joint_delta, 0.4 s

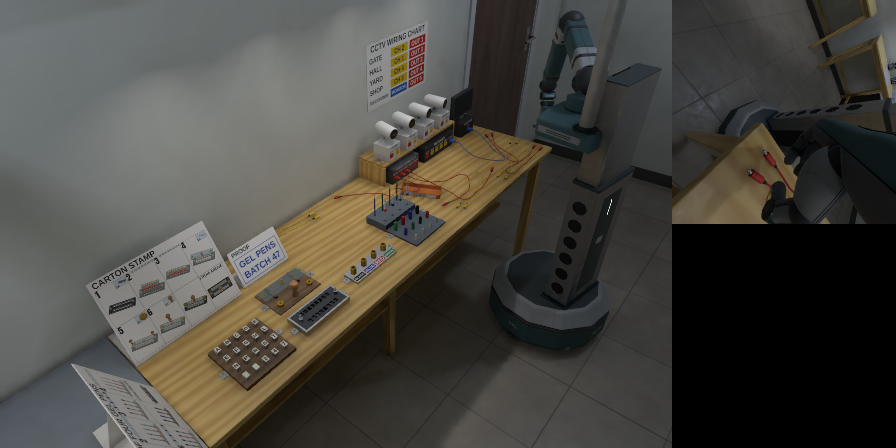R joints 41 59 104 43 123, 358 -229 74, 28 42 -86, -93 -9 -35, 15, tips 17 26 106, 17 69 108, 6 44 74. Torso joints 778. Base. Camera -896 1890 1243, 67 -45 -59, -59 -80 -6

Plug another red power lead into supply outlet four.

R481594328755660501t500500500i500500500m500500500 B500500500
